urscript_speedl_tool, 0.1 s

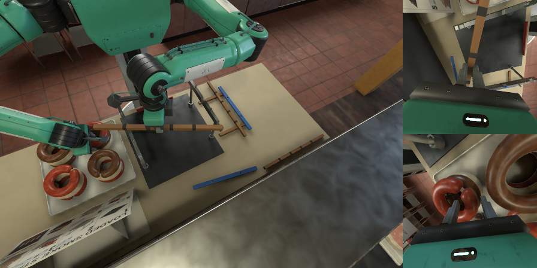R -403 773 359, -7 94 34, 19 34 -92, 50. L -90 523 305, -1 100 0, -4 0 100, 13. Base. Camera 864, 6 88 48, 100 -7 0

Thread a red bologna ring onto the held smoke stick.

speedl(in_tool([0.003, 0.000, 0.004, 0.00, 0.00, 0.00]), a=5) # right
rq_move(139) # right
speedl(in_tool([0.000, 0.000, 0.000, 0.00, 0.00, 0.00]), a=5) # left
rq_move(255) # left
set_base([0.000, 0.000, 0.00])
